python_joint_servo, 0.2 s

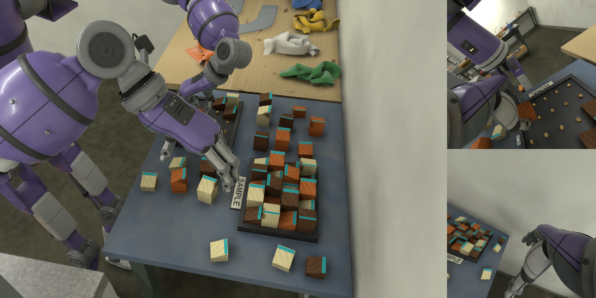R joints 89 39 -56 97 -127 92 -134, 562 -166 310, 0 0 -100, 100 0 0, 96, tips 15 -12 123, 21 106 124, 4 106 125, -13 107 122. L joints 93 41 -99 82 114 -95 -128, 392 201 95, 1 -1 -100, 98 22 0, 33, tips 15 -22 124, 24 -70 125, 6 -70 125, -10 -43 56. Torso joints 516. Base. Camera 732 -508 730, -24 66 -71, 94 34 -1
right.servo_j([1.561, 0.686, -0.976, 1.700, -2.214, 1.597, -2.341])
right.gripper.move(0.096)
right.move_thumb(0.015, -0.012, 0.123)
right.move_index(0.021, 0.106, 0.124)
right.move_middle(0.004, 0.106, 0.125)
right.move_ring(-0.013, 0.107, 0.122)
left.servo_j([1.617, 0.718, -1.727, 1.432, 1.994, -1.663, -2.238])
left.gripper.move(0.033)
left.move_thumb(0.015, -0.022, 0.124)
left.move_index(0.024, -0.070, 0.125)
left.move_middle(0.006, -0.070, 0.125)
left.move_ring(-0.010, -0.043, 0.056)
torso.move(0.516)
base.move(0.000, 0.000, 0.000)

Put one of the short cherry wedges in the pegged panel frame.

right.servo_j([1.566, 0.686, -0.975, 1.702, -2.213, 1.601, -2.341])
left.servo_j([1.582, 0.699, -1.762, 1.393, 1.943, -1.650, -2.318])
left.gripper.move(0.018)
left.move_thumb(0.017, -0.045, 0.118)
left.move_index(0.023, -0.058, 0.122)
left.move_middle(0.005, -0.059, 0.122)
left.move_ring(-0.010, -0.042, 0.056)
torso.move(0.515)
